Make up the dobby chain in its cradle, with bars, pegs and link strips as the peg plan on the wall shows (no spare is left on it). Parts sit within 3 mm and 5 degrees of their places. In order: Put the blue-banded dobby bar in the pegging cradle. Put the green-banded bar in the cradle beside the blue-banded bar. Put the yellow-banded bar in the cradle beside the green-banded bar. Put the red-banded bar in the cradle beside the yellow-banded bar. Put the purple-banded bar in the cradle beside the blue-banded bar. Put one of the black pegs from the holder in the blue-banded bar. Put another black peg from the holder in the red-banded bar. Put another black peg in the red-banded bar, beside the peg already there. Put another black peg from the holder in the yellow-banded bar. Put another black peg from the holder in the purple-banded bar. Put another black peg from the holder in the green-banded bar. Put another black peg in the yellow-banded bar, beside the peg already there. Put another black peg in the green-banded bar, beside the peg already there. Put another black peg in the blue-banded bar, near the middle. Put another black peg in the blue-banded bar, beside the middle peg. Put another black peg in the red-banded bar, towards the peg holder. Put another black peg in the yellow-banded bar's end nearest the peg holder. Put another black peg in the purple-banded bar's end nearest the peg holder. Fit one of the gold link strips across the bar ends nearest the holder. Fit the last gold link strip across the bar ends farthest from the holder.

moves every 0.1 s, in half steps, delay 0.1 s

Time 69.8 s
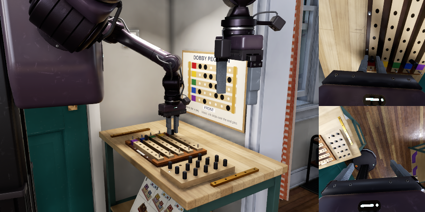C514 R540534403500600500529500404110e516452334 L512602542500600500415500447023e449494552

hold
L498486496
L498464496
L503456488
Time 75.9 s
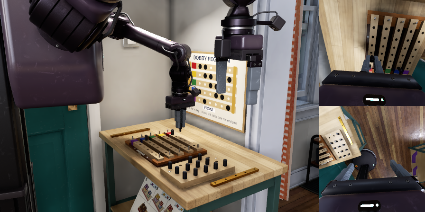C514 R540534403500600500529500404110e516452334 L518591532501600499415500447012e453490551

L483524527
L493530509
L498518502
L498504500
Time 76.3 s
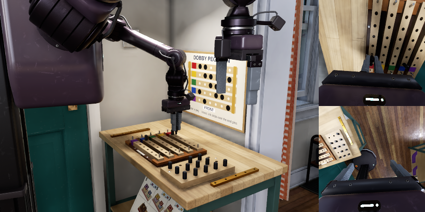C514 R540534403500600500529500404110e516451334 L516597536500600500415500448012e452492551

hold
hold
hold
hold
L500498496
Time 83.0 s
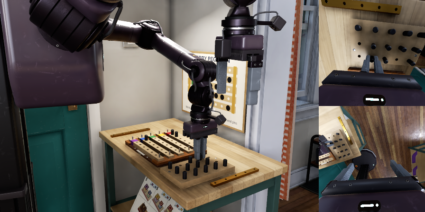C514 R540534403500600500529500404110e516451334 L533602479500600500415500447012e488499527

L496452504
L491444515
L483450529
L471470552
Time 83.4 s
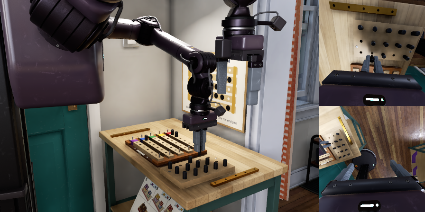C514 R540534403500600500529500404110e516451334 L532593481501600500415500448012e484494532

L461490573
L453498590
L449500598
L449500598
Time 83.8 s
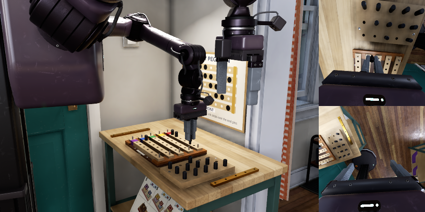C514 R540534403500600500529500404110e516451334 L523590498500600500415500448012e469492544

L451498596e422490539
L451498596e423490529
L454500588e427496525
L463506571e444502517
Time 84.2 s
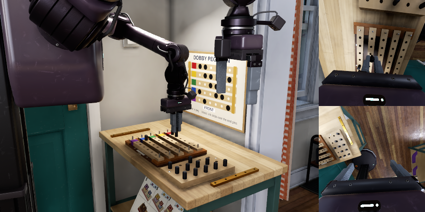C514 R540534403500600500529500404110e516452334 L512591520500600500415500448012e450490551

L473512554
L483524531
L493530511
L498520502
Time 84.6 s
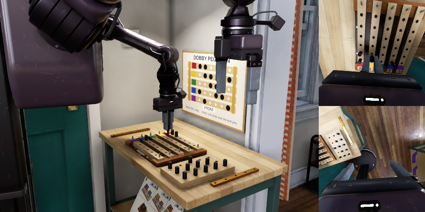C514 R540534403500600500529500404110e516452334 L507595530500600499415500448012e445492553

hold
hold
hold
hold
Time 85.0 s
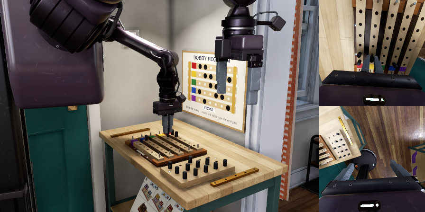C514 R540534403500600500529500404110e516452334 L507596530500600500415500447012e445492552

hold
hold
L500498496
hold
hold
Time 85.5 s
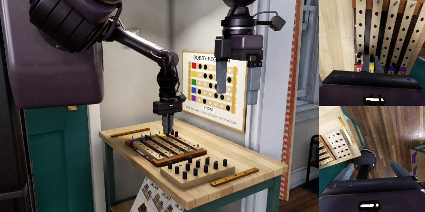C514 R540534403500600500529500404110e516452334 L507596530500600500415500447012e446492552

hold
L498504498
L498510498
L498512498
L498512498
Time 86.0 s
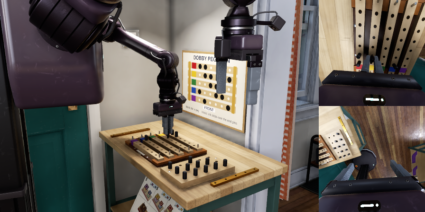C514 R540534403500600500529500404110e516452334 L507598530500600500415500448012e446493552

L498514500
L498516500
L498510498
L498502498
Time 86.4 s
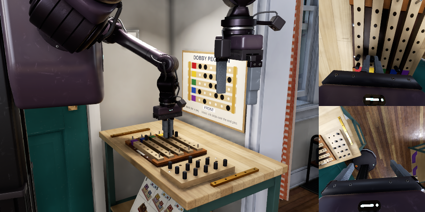C514 R540534403500600500529500404110e516452334 L507601530500600500415500447012e447494552

hold
hold
L498500500500500500511
hold
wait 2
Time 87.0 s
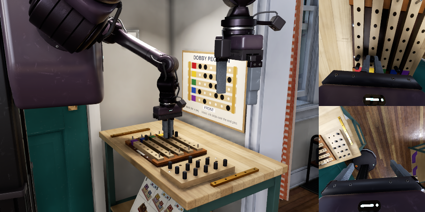C514 R540534403500600500529500404110e516452334 L507602530500600500415500448023e447494552

hold
L498498498
L498488498
L498468498
L499458490
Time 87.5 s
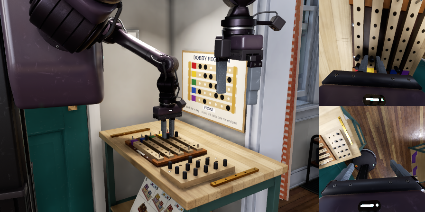C514 R540534403500600500529500404110e516452334 L507600530500600500415500448023e446493552

L498464476
L498478456
L498490436
L497496419e547496488
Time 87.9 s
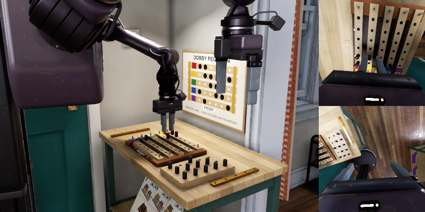C514 R540534403500600500529500404110e516452334 L507593523500600500415500447023e448492552

L499500407
L499498401
L497498399
L495500399
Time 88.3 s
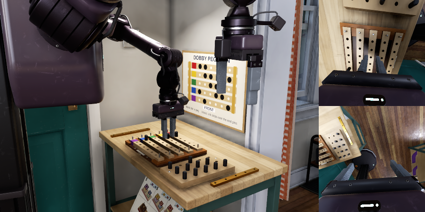C514 R540534403500600500529500404110e516451334 L507593502500600500415500447023e461493548

L497500399
L497498399
L497498399
L496504409e568514444
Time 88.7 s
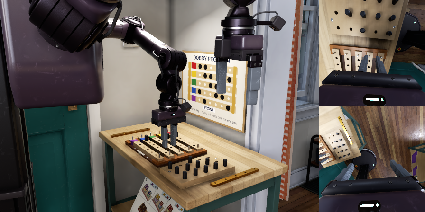C514 R540534403500600500529500404110e516451334 L507593480500600500415500447023e477496538

L499514424e557514447
L497514443
L497506466
L498500484
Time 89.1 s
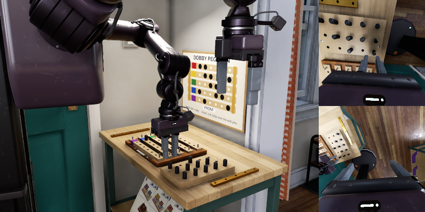C514 R541534403500600500529500404110e516452334 L507596464500600500415500448023e487499528

L497500494
hold
hold
hold
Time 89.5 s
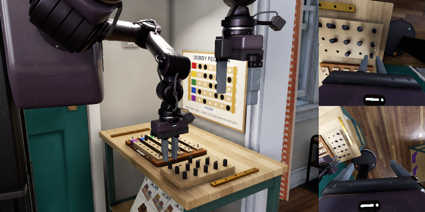C514 R540534403500600500529500404110e516452334 L507596463500600500415500447023e487499528

hold
L498500502
L498500504
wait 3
L498514502
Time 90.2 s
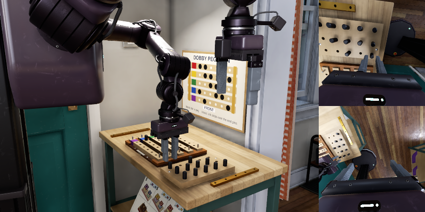C514 R540534403500600500529500404110e516452334 L507596463500600500415500448023e487499528

L498528502
L498528500
L498520500
L496510500
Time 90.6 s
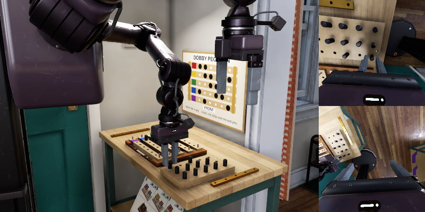C514 R540534403500600500529500404110e516452334 L507601463500600500415500448023e487502527

L498502500
hold
L498500500500500500484
hold
hold
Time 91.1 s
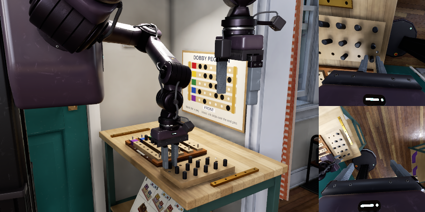C514 R540534403500600500529500404110e516452334 L507603463500600500415500448023e487503527

hold
hold
hold
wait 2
L498474502
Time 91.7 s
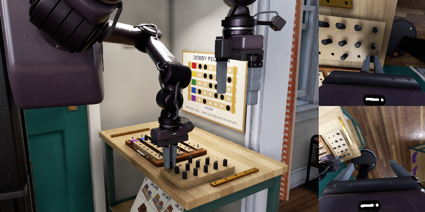C514 R540534403500600500529500404110e516452334 L507603463500600500415500448012e487503527

L496452504
L489446515
L483452529e481452526
L471472552e466450539
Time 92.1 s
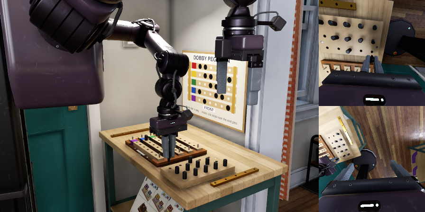C514 R540534403500600500529500404110e516451334 L505592467500600500415500448012e484495531

L461490573
L452498588
L447500595
L445500597
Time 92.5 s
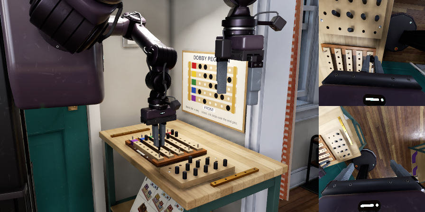C514 R540534403500600500529500404110e516452334 L496591485500600500415500448012e466491545

L447500597
L449500592
L452500586
L459504571
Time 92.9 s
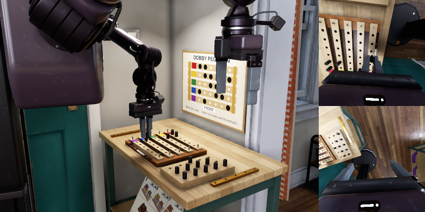C514 R540534403500600500529500404110e516452334 L484591506500600499415500448012e436491554

L471512554
L483524531
L493532511
L498520502
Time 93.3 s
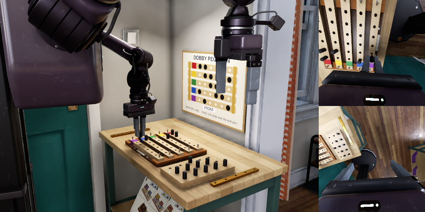C514 R540534403500600500529500404110e516452334 L480596514500600500415500448012e427493554

hold
L498498498
hold
hold
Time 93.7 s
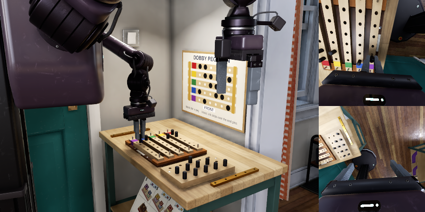C514 R540534403500600500529500404110e516452334 L480597514500600500415500448012e427493554

hold
L500498496
hold
hold
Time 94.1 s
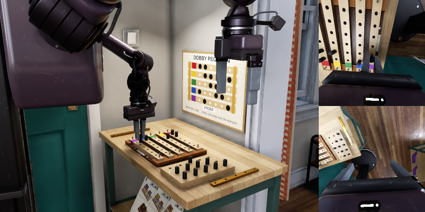C514 R540534403500600500529500404110e516452334 L480597514500600500415500448012e428493554

hold
L500504498
L500510498
L498512498
L498512498
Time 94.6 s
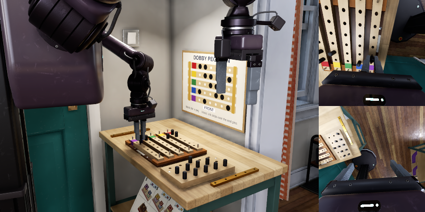C514 R540534403500600500529500404110e516452334 L480598513500600500415500447012e429494554

L498516500
L498518500
L498510498
hold
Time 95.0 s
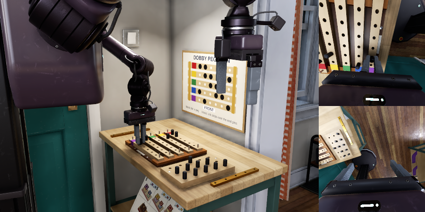C514 R540534403500600500529500404110e516452334 L480602514500600500415500448012e430494554

hold
hold
L498500498500500500511
hold
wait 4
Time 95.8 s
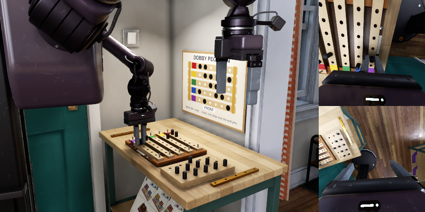C514 R540534403500600500529500404110e516452334 L480602513500600500415500448023e431495554

L498488498
L498466498
L505458492
L518466482
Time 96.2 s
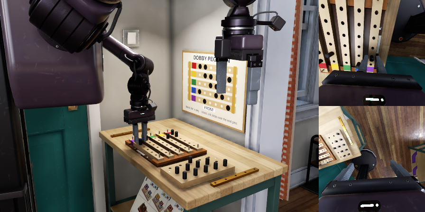C514 R540534403500600500529500404110e516452334 L480597513500600500415500448023e429493554

L533478467
L553490453
L564498440
L571498432
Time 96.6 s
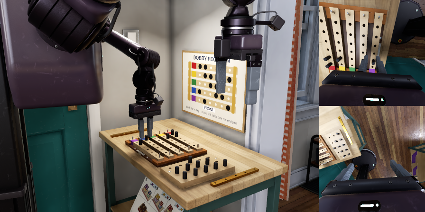C514 R540534403500600500529500404110e516452334 L490594505500600500415500448023e447493552

L573498428
L575498427
L573498428e602502443
L573498428e592500440
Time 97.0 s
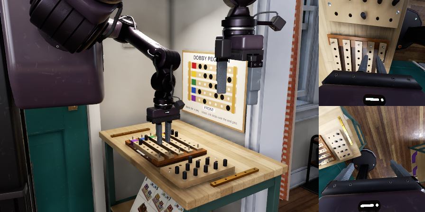C514 R540534403500600500529500404110e516451334 L507594489500600500415500448023e471494542

L568504434
L560512443
L544514460
L527508474
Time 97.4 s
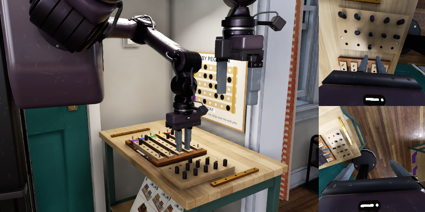C514 R541534403500600500529500404110e516451334 L522596476500600500415500448023e485496530

L513500487
hold
hold
hold
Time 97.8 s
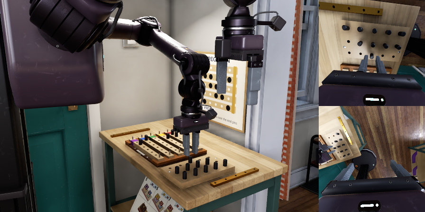C514 R540534403500600500529500404110e516452334 L525596473500600500415500448023e487496529

hold
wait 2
L496498502
L496498504
hold
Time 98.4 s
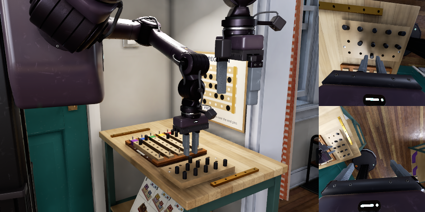C514 R540534403500600500529500404110e516452334 L524596474500600500415500448023e487496529

hold
L498500500
L498502500
L498514500
L498528500
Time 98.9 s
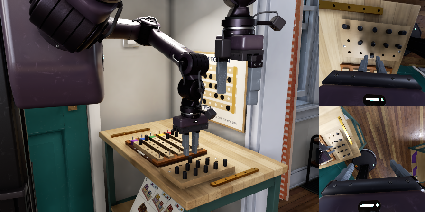C514 R540534403500600500529500404110e516452334 L524597474500600500415500448023e487497529

L498528500
L498520500
L498510502
hold
